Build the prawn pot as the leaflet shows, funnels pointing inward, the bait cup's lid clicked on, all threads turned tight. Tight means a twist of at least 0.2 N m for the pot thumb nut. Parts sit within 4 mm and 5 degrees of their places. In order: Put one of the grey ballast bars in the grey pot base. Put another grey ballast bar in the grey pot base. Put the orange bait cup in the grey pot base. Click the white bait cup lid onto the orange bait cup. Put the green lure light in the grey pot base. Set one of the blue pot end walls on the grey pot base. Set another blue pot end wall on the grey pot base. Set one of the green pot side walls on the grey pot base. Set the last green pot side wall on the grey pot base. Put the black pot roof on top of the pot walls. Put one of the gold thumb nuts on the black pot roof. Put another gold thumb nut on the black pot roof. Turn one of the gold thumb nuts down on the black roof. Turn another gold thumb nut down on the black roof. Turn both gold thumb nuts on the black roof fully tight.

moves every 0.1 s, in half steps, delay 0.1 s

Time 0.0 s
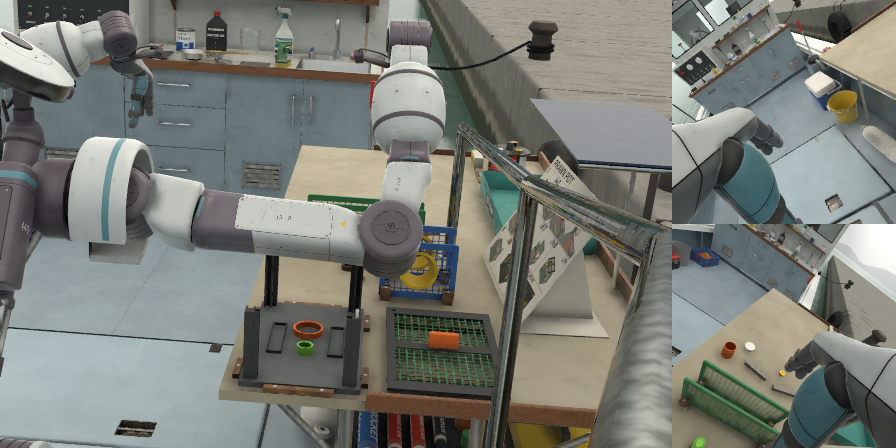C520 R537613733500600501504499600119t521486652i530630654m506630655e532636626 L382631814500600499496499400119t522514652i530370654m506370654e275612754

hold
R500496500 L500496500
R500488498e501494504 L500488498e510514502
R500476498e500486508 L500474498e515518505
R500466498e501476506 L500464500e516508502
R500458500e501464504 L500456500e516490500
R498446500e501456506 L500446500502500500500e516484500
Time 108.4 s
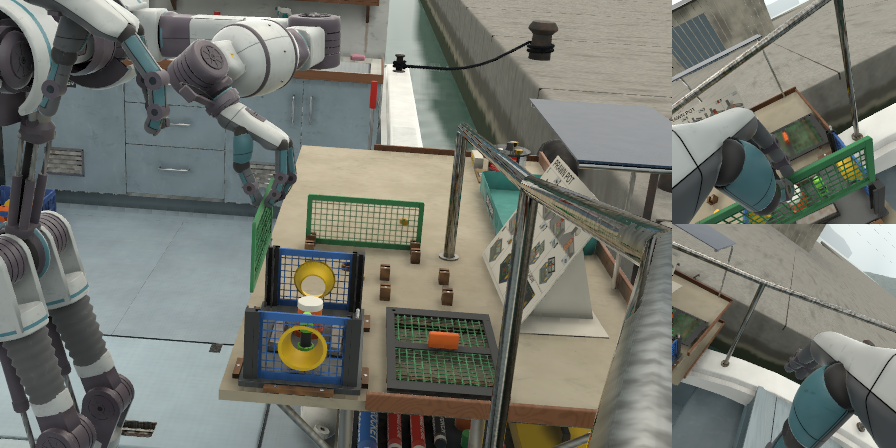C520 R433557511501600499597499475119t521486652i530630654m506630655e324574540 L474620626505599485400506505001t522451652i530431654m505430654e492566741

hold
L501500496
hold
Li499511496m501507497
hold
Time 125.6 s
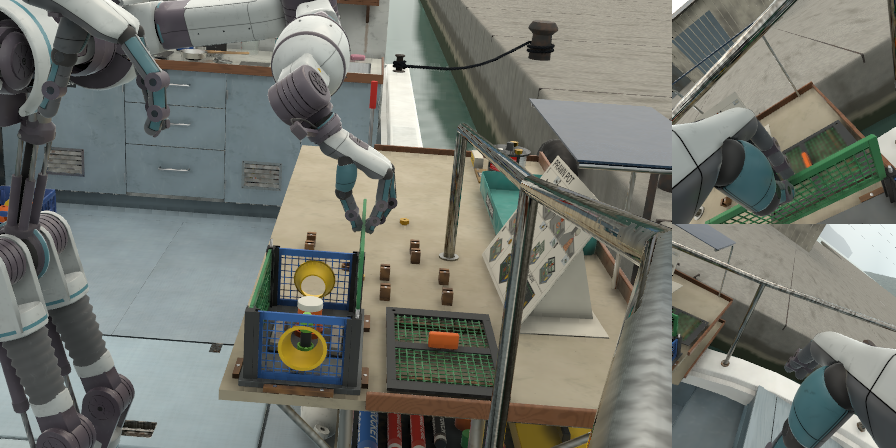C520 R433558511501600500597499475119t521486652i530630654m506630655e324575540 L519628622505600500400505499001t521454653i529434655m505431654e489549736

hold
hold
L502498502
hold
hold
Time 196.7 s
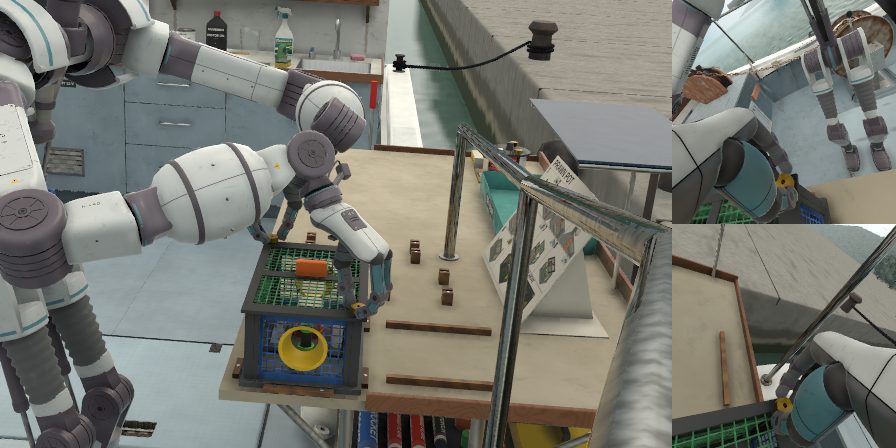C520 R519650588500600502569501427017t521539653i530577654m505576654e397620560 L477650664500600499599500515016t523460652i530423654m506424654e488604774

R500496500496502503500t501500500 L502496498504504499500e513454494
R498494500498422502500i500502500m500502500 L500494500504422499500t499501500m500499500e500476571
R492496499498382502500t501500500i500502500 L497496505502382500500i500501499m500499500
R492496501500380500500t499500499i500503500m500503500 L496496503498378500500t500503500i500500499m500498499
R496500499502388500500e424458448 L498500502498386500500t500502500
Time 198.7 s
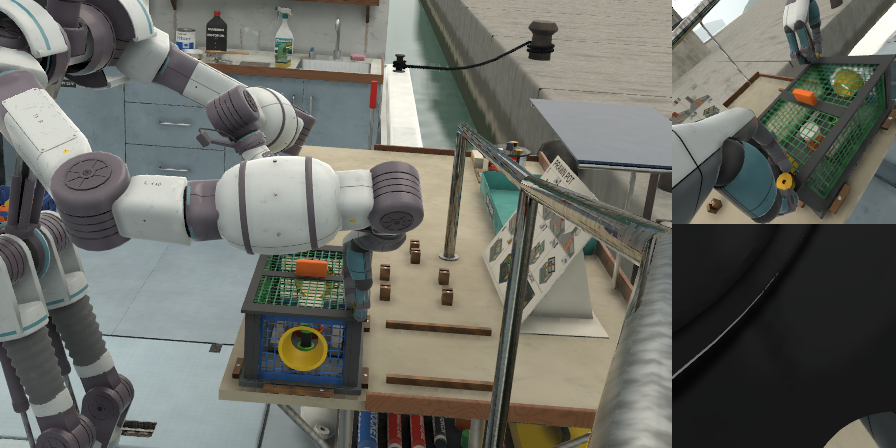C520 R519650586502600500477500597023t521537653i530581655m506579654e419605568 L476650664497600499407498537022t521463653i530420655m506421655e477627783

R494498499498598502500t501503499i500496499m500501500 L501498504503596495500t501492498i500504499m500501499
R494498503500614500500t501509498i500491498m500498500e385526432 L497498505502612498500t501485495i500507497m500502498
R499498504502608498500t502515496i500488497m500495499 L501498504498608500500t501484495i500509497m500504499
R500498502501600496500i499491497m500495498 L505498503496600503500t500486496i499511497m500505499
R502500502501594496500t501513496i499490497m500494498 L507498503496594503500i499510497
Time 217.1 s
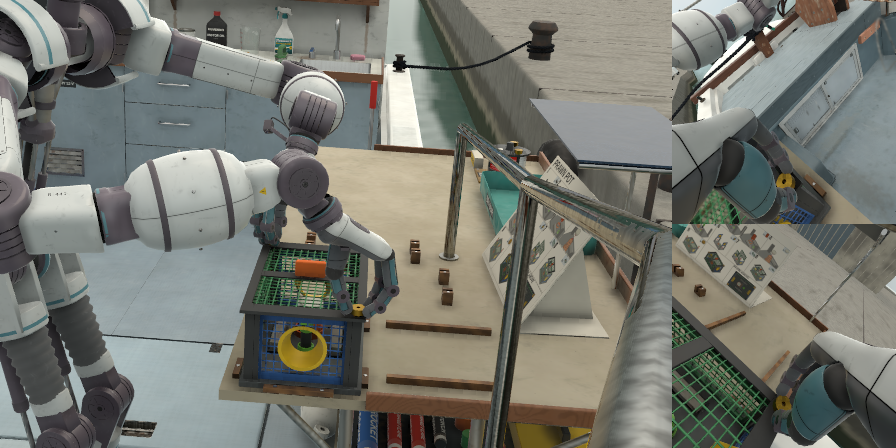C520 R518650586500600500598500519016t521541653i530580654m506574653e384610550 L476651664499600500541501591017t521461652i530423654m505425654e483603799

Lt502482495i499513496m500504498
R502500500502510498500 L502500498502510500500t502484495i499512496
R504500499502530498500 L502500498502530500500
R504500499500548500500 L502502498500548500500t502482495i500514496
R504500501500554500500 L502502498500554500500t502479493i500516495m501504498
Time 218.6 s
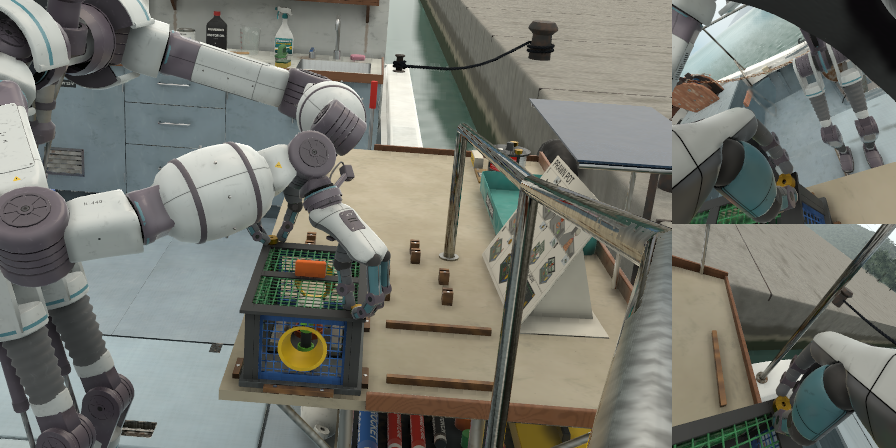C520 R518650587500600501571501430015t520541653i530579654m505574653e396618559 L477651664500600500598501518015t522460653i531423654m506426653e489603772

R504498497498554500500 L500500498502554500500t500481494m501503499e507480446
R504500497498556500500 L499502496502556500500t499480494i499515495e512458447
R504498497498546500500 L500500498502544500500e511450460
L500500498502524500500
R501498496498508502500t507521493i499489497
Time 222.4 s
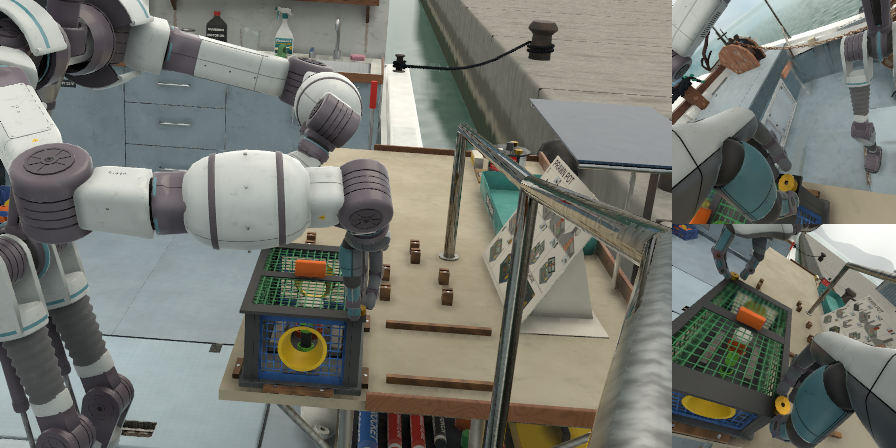C520 R519649586501600501517499599028t521534654i530582654m506582654e408600558 L476650663500600500583500556028t522466653i530417655m506418654e488598785

R502496502498412502500 L502500502498470500500
R500498502499456504500m500501500
hold
R498500498
L498500498
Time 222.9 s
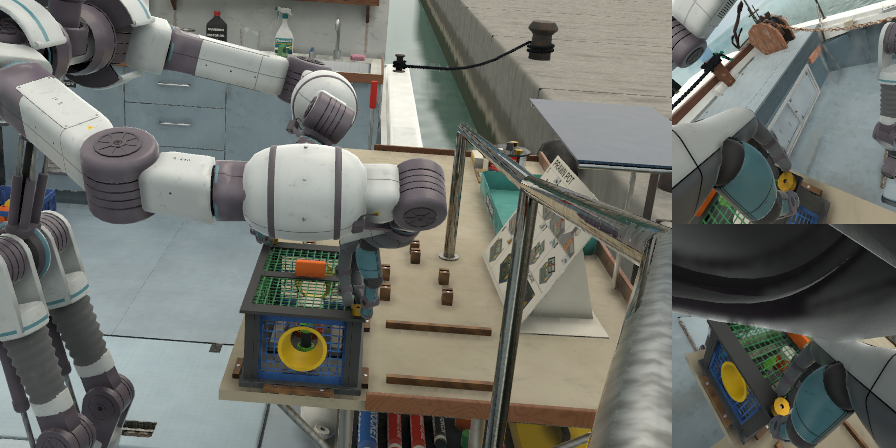C520 R519649587500600502457499590028t521534654i530582654m506582654e425596570 L477650664499600500570501572028t522466653i530417655m506418654e486598791

hold
hold
R502500502 L502500502
R502502502
R502502500
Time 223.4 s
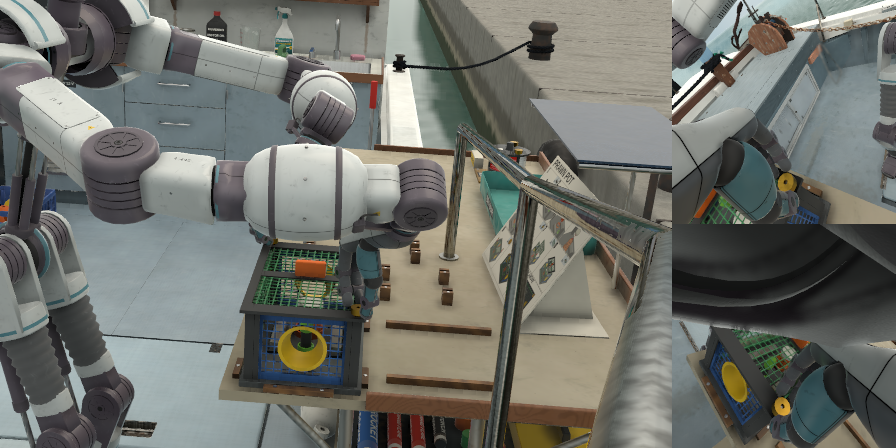C520 R519649587500600501457499591028t521534654i530582654m506583654e426596570 L477650664499600500570501572028t522466653i530417655m506418654e486598791

L500500500
hold
hold
R498502500 L500504500
R498506500t501503500i499499500m500499500 L500506500t499499500i500503500m500502500
Rt501506500i499495500m500495500 Lt499496500i500506500m500505500
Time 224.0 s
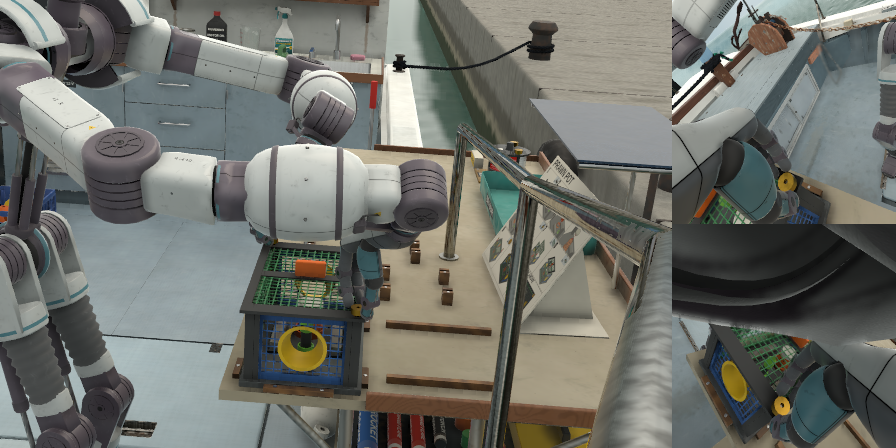C520 R519649587500600501457499591028t521534654i530582654m506583654e426596571 L477650664499600500570501572028t522466653i530417655m506418654e486598791

Rt500506500 Li500506500
R500500500498500498500t500506500i500495500m500495500 Lt500496500i500503499m500505500
Rt500501500i501500500m500495500 Lt500499500i500501499m500504500
R500500500500500500500t501509497i500493498m500498499 Lt501492498i500509498m500502499
Rt502518494i500488496m500497498 Lt502483495i500515496m500504498
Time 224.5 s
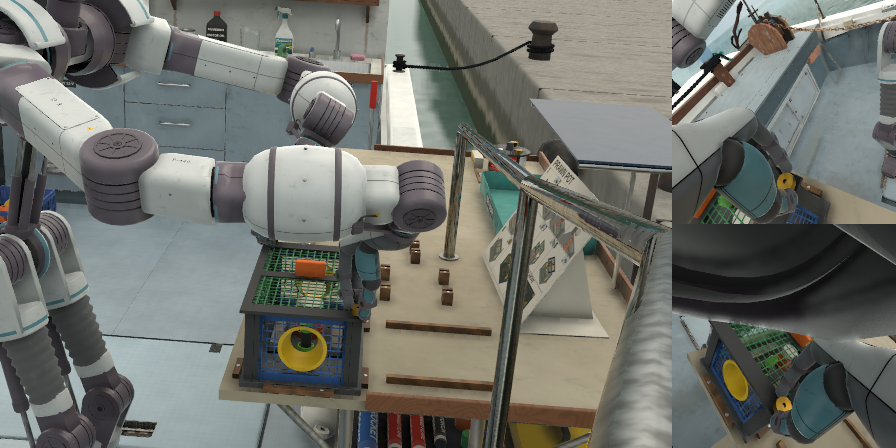C520 R519650587500600500458500591019t521539654i530580655m506577654e425596570 L477651664499600500570501572020t521463653i530421655m506423654e486598791

Rt502516495i499490497m500498498 Lt503476492i499520494m500506497
Ri499490497m500497499
Rt502515496i499489497m500496499 Lt502477492i499520493
Rt502516495
Lt502478493i500519494
Lt502479494i499518494
Rt502517495i500488497 Lt502480494
R500500502500512500500t503519494i500487496m500496498 L500500500500504500500t501481494i499517494m500503499
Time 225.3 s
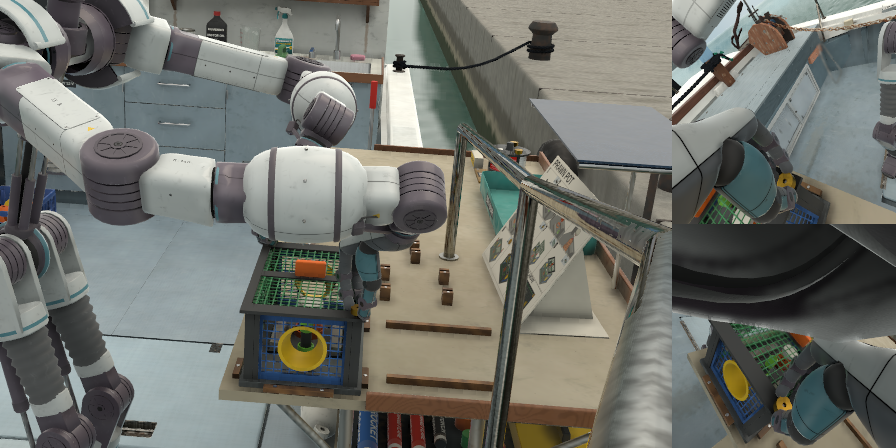C520 R519650587500600501457499590016t521540653i530578655m506576654e425596570 L477651664499600500570501572015t522461653i530423655m506427653e486598791

R500498502500534500500t502517495i500488496 L500500500500510500500t501482494i499516495
R498500500500552500500t502514496i499490497m500498499e449508462 L500500500500514500500t501483495i500515495m501502499
R498500500500560498500t503516496 L500500500502516500500t501484495
R498498502500562498500t504517495i498489497 L500500500502518500500t501485495
R500500502502562498500t505518495i499488496m501497499 L500502500500518500500i499515495e507494481
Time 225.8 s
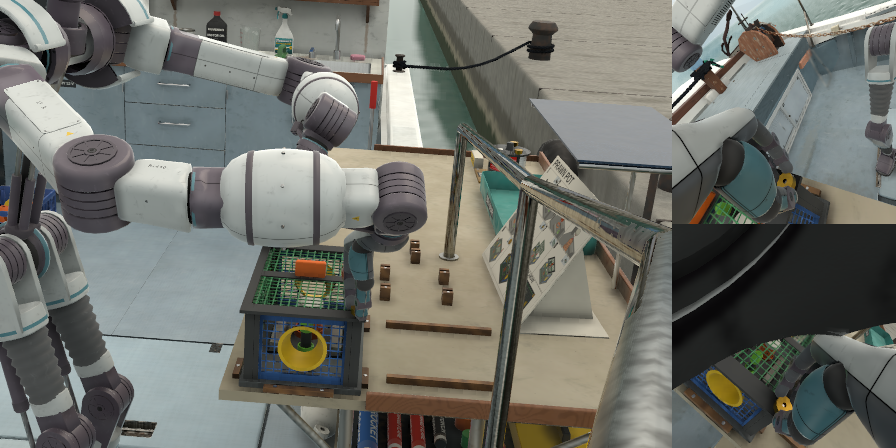C520 R519650586500600500491500600016t519540653i531578655m505576653e418598564 L477651664499600500576500565016t522461653i531422655m506427653e487599789

R502500502502560498500t507518495 L500500500500518500500m500501500
R500500500502560498500t506517495i499490497 L500500502500518500500t500482495
R500500500502560498500e438498466 L500500502500518500500t500481494i499516494m500502499
R500500500502560500500t507516495 L502500500500518500500m500502499
R502500502500560500500i499491497 L502500500502518500500i499516495
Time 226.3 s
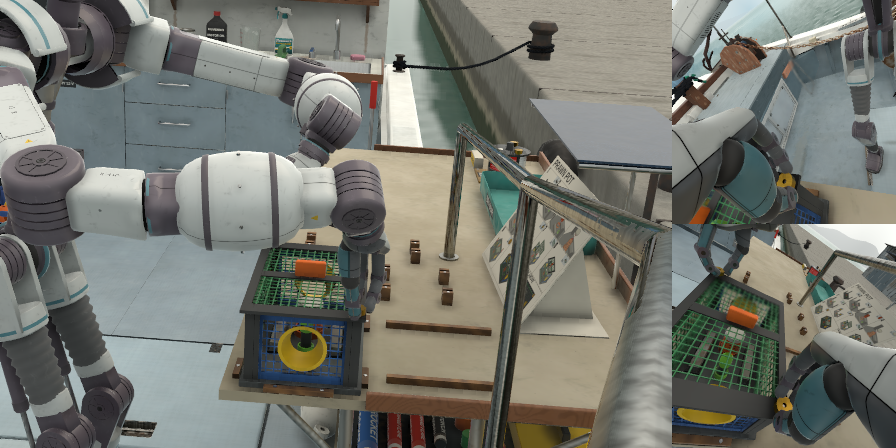C520 R519650587500600500542500591016t519540653i531577655m506576654e402600555 L477651664499600500585501553015t523461653i530423655m506427653e488598785

R502502502500560498500 L502502500502518500500
R502502500500560498500 L500500500500518500500
R502502500502562498500t508518495i498490497m500497499 L500500500500518500500
R502502500500562498500e458484479 L500500500500518500500
R502500498500562498500t506519494 L500500500502518500500t498483495
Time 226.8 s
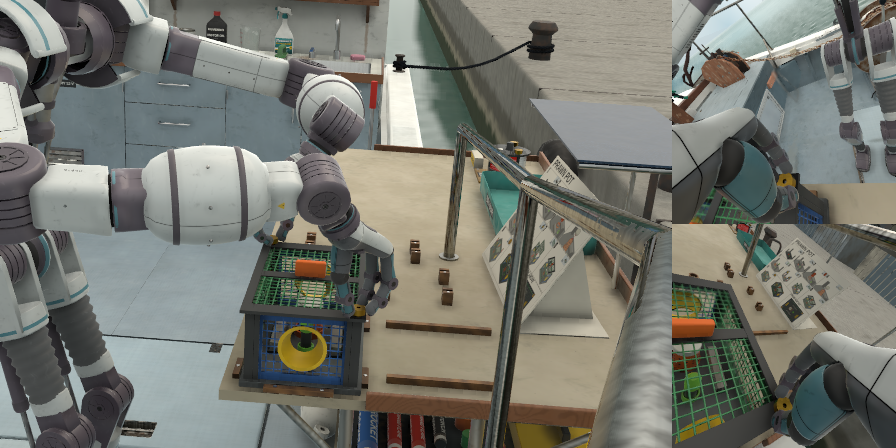C520 R519650587499600500578500563016t521540653i530577654m506576654e390598549 L477651664499600500591501541015t524460652i530423655m506427653e488598781

R502500498500560498500i499489497m500496499 L500502500502518500500
R502500498500560498500t507519494 L502500500500518500500
R502500498498552500500 L502500500500516500500t496483495
R503500493498540500500 L502502500500510500500
R503502491498528500500t503517495i499492497m500494497 L502502498502508500500
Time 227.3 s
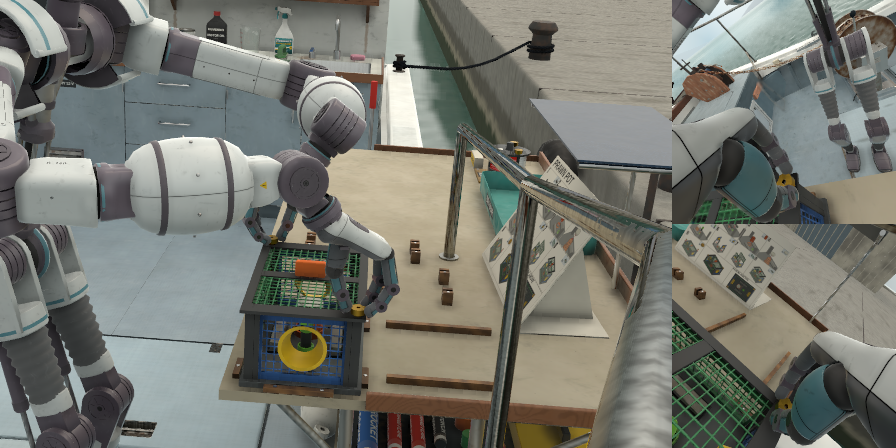C520 R518650588500600501599500515015t523541653i530575654m506577655e384596546 L477651664499600500597501526015t524460653i530423655m506426653e489598777

R502502489498522500500 L502502498502506500500t495485495i500515495
R502502489498522500500t498513496e502494500 L502500498500506500500
R502500488498522500500 L502502498500506500500m500502499
R500500488498522500500t497515495i500493497m501493497 L502502498500508500500t494486495i500514495
R500502488498522500500 L502502498500508500500
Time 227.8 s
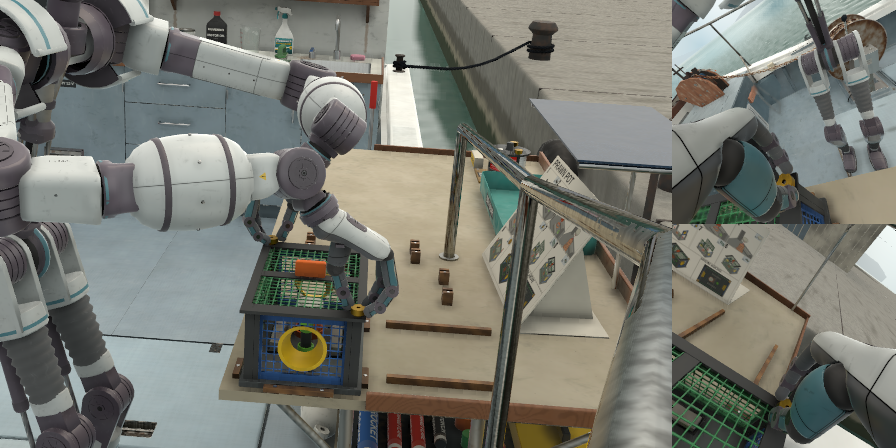C520 R519650588501600501600499496013t526542653i529574654m505578654e385596546 L477651664499600500598501522015t524460653i530423655m506426653e489598775

R500502488498522500500 L502500498500508500500
R500500486498522502500t499517495m500491497 L502500498500506500500
R500500486498520502500t499518494i499492498 L501500496500506500500t495484495i499515495m501505499
R500502486498522502500t499519493m500490496 L499500496500506500500t495483494
R500502486498530500500t499519494i499493498 L499500494502510500500i498515495m501506498
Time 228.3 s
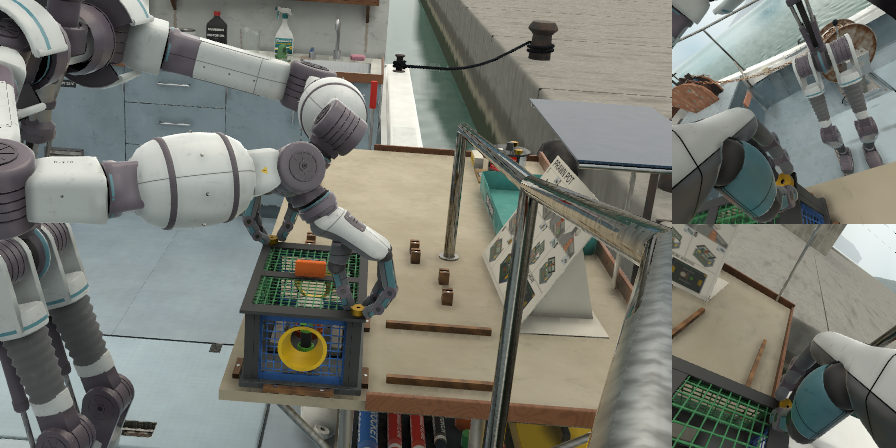C520 R519650588501600501598500480013t524542653i530573653m506579655e386597547 L477651664499600500599501517014t523459652i531424655m505425654e489598774

R500502486498544500500t500518494 L499502494502514500500e505490483
R500502486498556502500t500517495i499495498m501490496 L501502494500516500500
R498502486498562502500t501516495e539508518 L501502496500518500500t494484495i499514496m501505498
R498502486496556503500t500514496i499497499e537504516 L501500496500516500500
R495502485496540503500t500513496 L499500494500512498500
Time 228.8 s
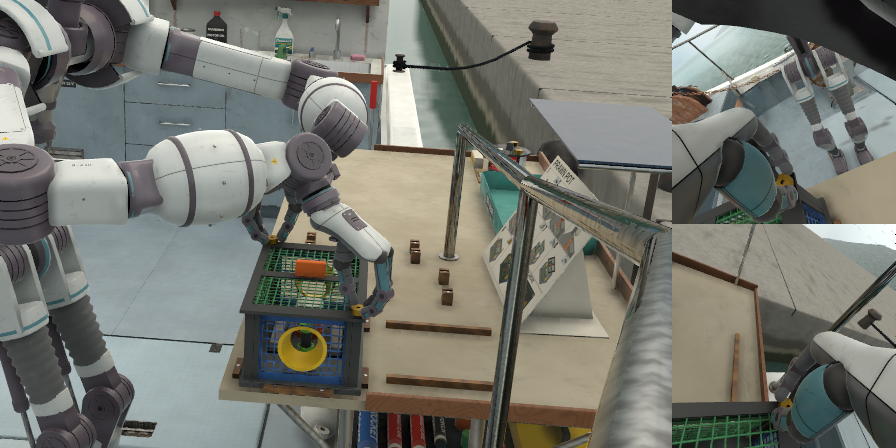C520 R520650589501600502582500443012t523543653i530571653m506580655e392599550 L477651664499600500600501505014t523459652i530424655m505424654e490597771

R493504485496528503500i500499500 L499502494500508498500t494486495i499514495
R497500496500490500500t501513496 L499500496500498500500t493488496i499513496m501504499
L499500496
Lm501505498
Ri499498499m500488495
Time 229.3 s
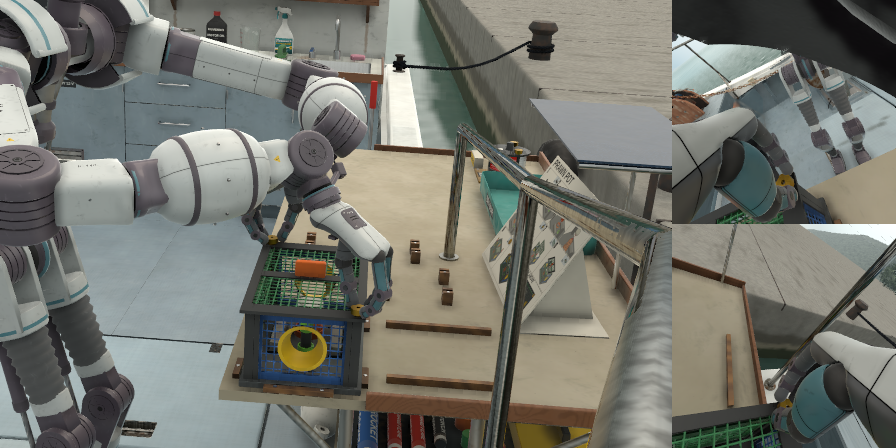C520 R520649589502600502579499439012t522543653i530571653m506580655e393600551 L477650664499600500600501504015t523460653i530424655m505425654e490597770

L499500496500502500500
hold
R497502492t500507498i500499500m501493498 Lt496493498i500507498m501503499
R494502489498502502500t500501500i501500500m501499500 L499500494500502498500t500499500i500501500m500501500
R493502485499502504500t500499500i500501500m500501500 Lt500501500i500499500m500499500
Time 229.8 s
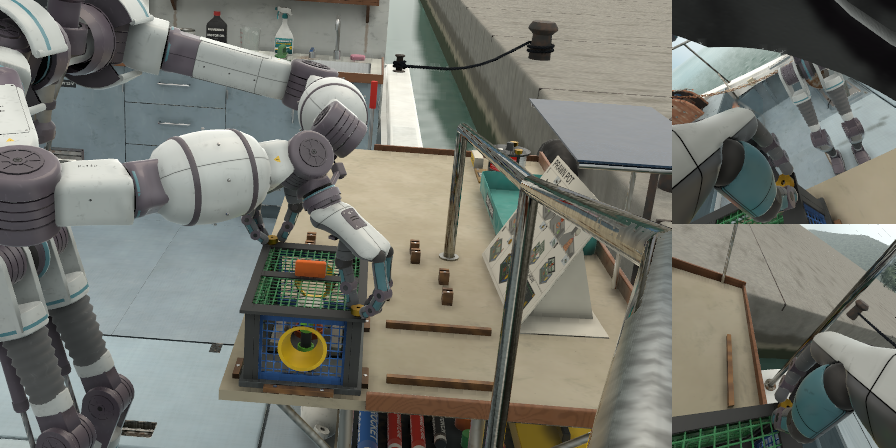C520 R520649589502600502579499439012t522543653i530571653m505580655e393600551 L477650664499600500600501504015t523460653i530424655m506425654e490597770

R491502481497502505500i500501500 L499500494
R491502481497484505500t500500499i499501500m500501499 L499500494500490500500t499501500i500499500m500498500
R491504485499446504500t499500499i500501500m500502500e462482480 L499496494500464500500t499501500
R494506487499416504500t499497499i499503500m500505500e449472474 L499496496500444500500t499504500i499496500m500495500
R494504487500410502500t497494500i499506500m500504500e454466477 L500496498500440500500t498506500i499495499m500495500
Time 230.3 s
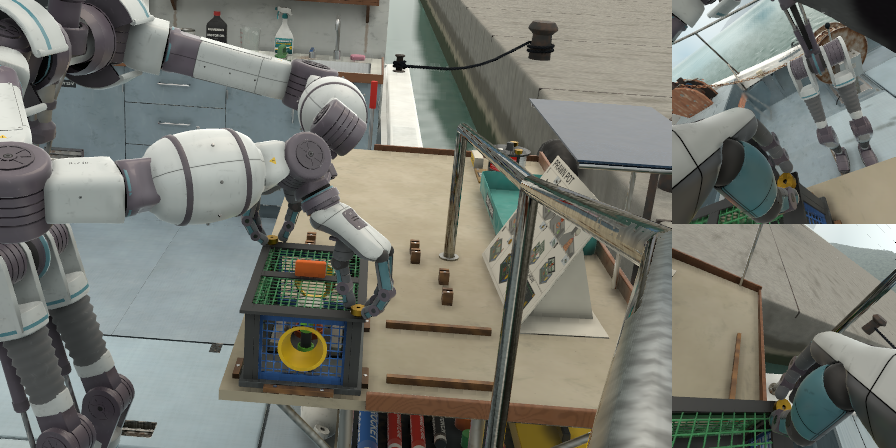C520 R519649587500600501591500458019t524539653i531575654m506582655e391598549 L477650663500600500598500518021t523463653i531421656m505423655e490597772

R494506491500416500500t497493500i499507500m500501500e469476485 L498498500498446500500i499495498
R497504494502424500500t498496501i499506501m500498500e482486491 L500500500498450500500t499502500i500498499
R499504496502446500500t500499501 L500502502498464502500t500499500i500501500
Lt500499500
Rt501501500i500499500 L502498500498496500500
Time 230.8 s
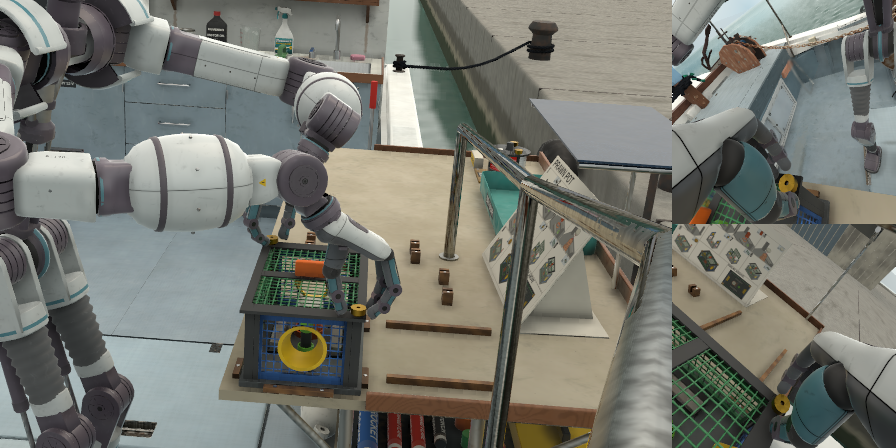C520 R518649586501600500598500517031t521533654i529585655m505583655e384593545 L477650663499600501584500555029t522467653i530417655m505418655e488598784

Ri501498500
Ri501497500
hold
Ri500499500
R498502498
R498502498 L498500500
hold
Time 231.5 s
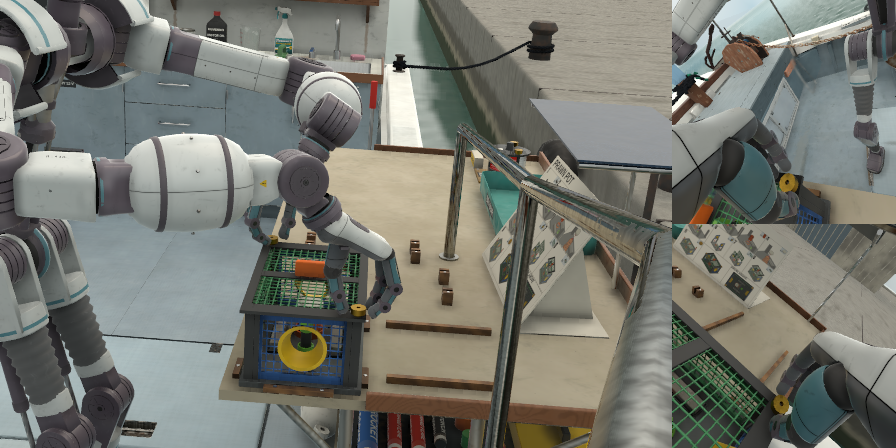C520 R518649586500600500598500518028t522534653i530583655m505583655e384593545 L477650663499600500583501555029t522467653i530418655m505418655e488598785

hold
Ri500499499
hold
R500502500 L500502500
R502504502500498500500 L500506500
R502506502t500503500i500501500m500497500 L502508500500498500500t500497500i500503500m501503500
Rt500505500m500495500 Lt500495500i500505500m501505500
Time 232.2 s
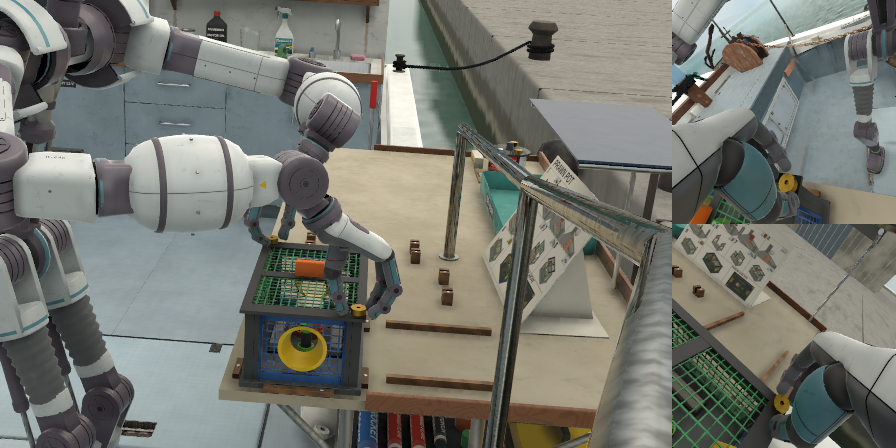C520 R519650586500600500598500519028t522534653i530583654m505583655e384593545 L476650663499600500583500555028t522467653i530418655m505418655e488598785

R500502502t500505500m500495500 Li500506500m500505500
Rt500505500m500494500 Lt499496500i500506500m500505500
Rt500503499i500499500m500499499 L500500500t500497499i500503499m500501499
Rt501510497i500494499m500497499 Lt501488496i500508497m500503498
Rt502519494i499488497m501495497 Lt502478493i500514495m500505497
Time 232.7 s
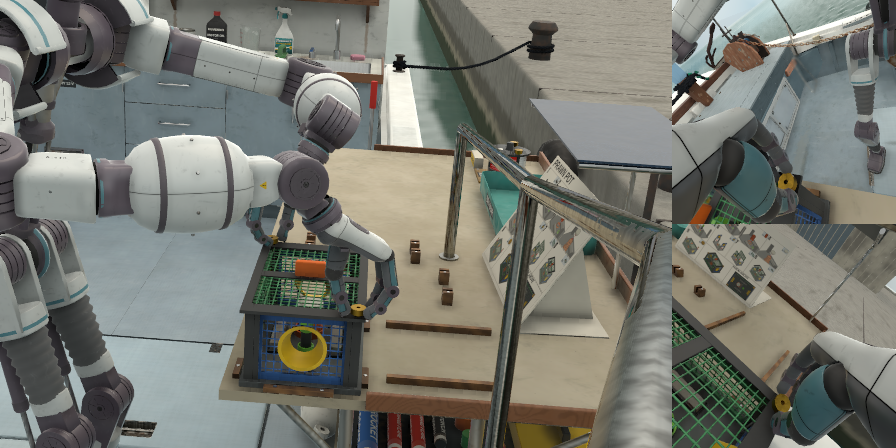C520 R518650586500600500598500519021t521538653i530583654m505576654e384593546 L477651663499600500583501556020t521463653i530422655m506424654e488598785

Rt503525491i499484495m501492497 Lt503476492i500516494
R502500500500500500500t503524492 Lt503476492i499517494m500505498
Ri500486496m500495498 Li499518494
Lm500503499
hold
Rm500497499
R502500502 L500500500500502500500
R502500502500516500500 L498500500500512500500t504478493i499517494m500501500
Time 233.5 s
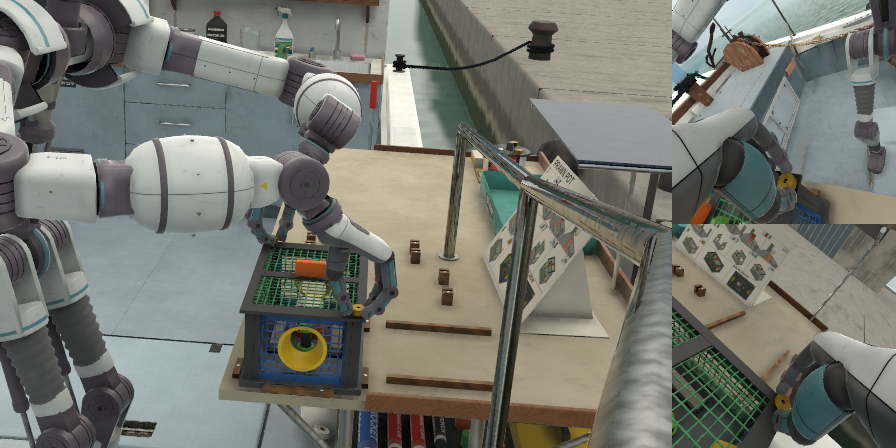C520 R518650586500600500598500519014t521542652i530581654m506572653e384593546 L477651663499600500583501556015t521461652i530422655m506429652e488598785

R502500502500538500500 L498500500500524500500
R502500502498552500500 L500500500500532500500e507494468
R502500500498554498500 L500500500502534500500t503479494i500516495
R504500499498554498500 L500500500502536500500
R504500497500556498500t508522492 L500500500502536500500t501481494
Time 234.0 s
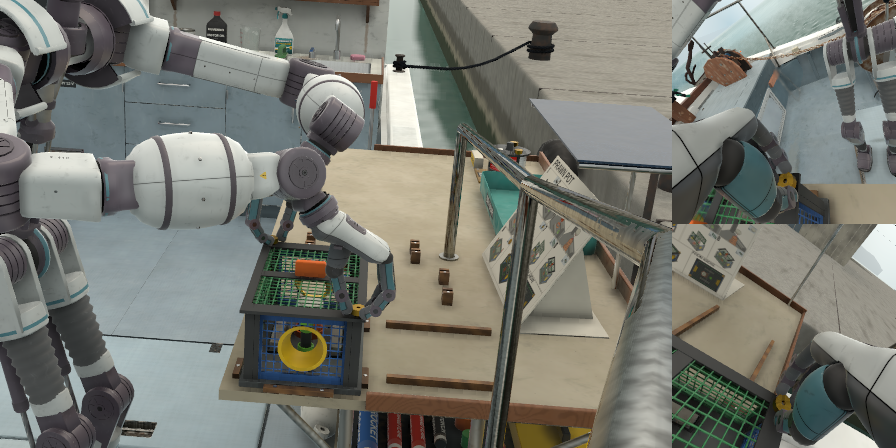C520 R518650587499600500599501489014t517542652i531580654m506573653e385594546 L477651663500600500592501539015t523461653i529422655m505429652e489598780

R504500499500556500500e530506511 L500500500500534500500t499482494i500516495m501500500
R504500499498556500500 L500500500500534500500t498483494i500515495
R504498499498556500500t511521493m500499500 L500500500502534500500t497484495
R504498499498556500500 L500500500502536500500i500514495e506488461
R504498501498544500500t513519494m500499499 L500500498502528500500i500514495
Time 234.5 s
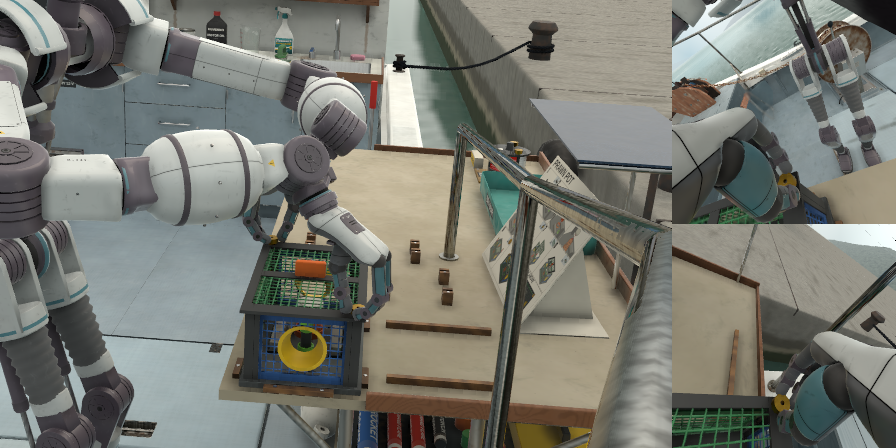C520 R518650586499600501584501446011t515544651i531580654m506571652e391596549 L477651663499600500599501511015t526460653i530422655m506428652e490598772

R505498503498530500500 L500500498500520500500t495483494i500515495
R507498503498522500500t514518495i499489497 L502502500500514500500
R507498503498520500500t515516495i499490497m500501501 L502500498500512500500t493481494
R507498503500520500500t516517495 L500500498500512500500m500502499
R507498503500518500500 L500502498500512500500i499515495m500503499
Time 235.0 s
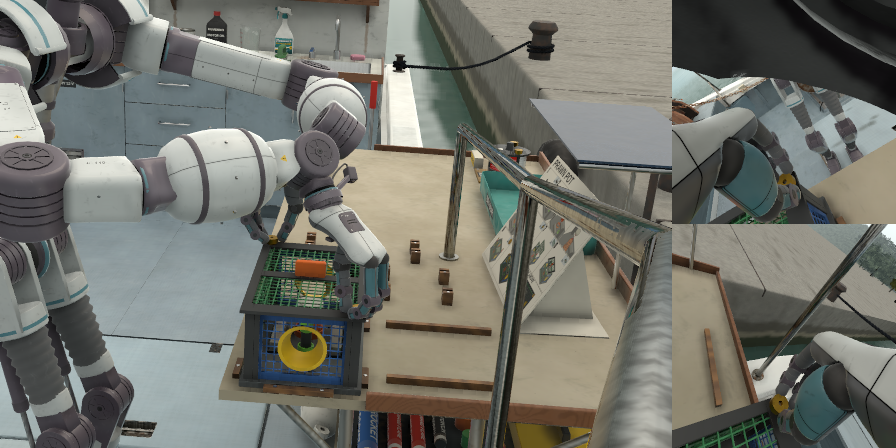C520 R518650586499600501568501426010t514544651i531579654m506569651e397598552 L477651663499600500600501495014t527460653i531423654m506428653e491597767

R507498505500518500500t516516495 L500502498500514500500t492481494
R507498505500518500500i499491498 L500502498500514500500
R509498505500520500500t516515496e524498512 L502502498500512500500t491482494i499513496
R509498505500520500500i499492498 L502502498500512500500
R509498505498518500500 L500502498500512500500t490484494i499512496m501501499
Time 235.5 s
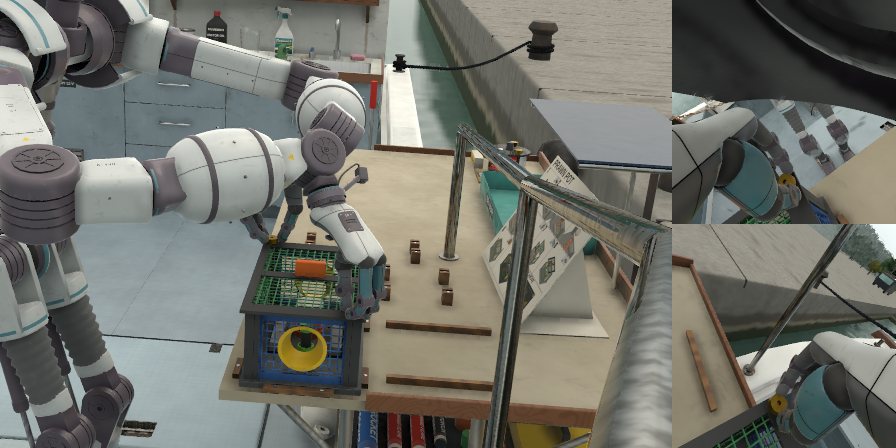C520 R517650586499600501554501416010t515544651i530578654m506570652e400599554 L477651663499600500599501484014t527460653i531424654m506429652e491596764

R509500505500518500500t516514496m500501500 L500502498500512500500
R511500502500520500500t514514496i499493498 L500502500500512500500t496485495m501500500
R509500503500520498500t514513496 L500502500502512500500
R509500503500518498500t514514496 L502502500502514500500t498483495i499514496
R508500501500518500500 L502504500500514500500e502486488
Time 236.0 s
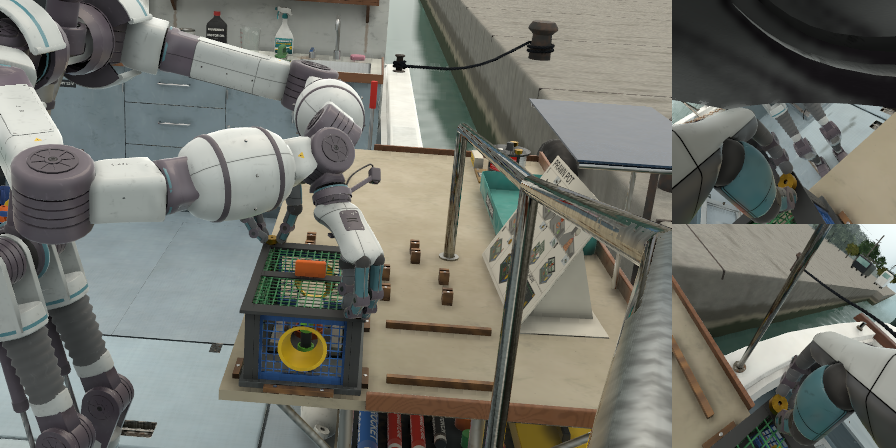C520 R517650586499600501540501408012t516542652i529579654m506571652e405600556 L476650663499600500597500475015t521461653i530423655m506429652e491596762

R508500501500520500500t515516495i499492497 L502504500500512500500
R510498500500520500500 L502502500500512500500e505480491
R510500500500514500500t515517495
Rt516518494i500491497m500499499
Rt517520493i500490497 Lt496485495i500513495
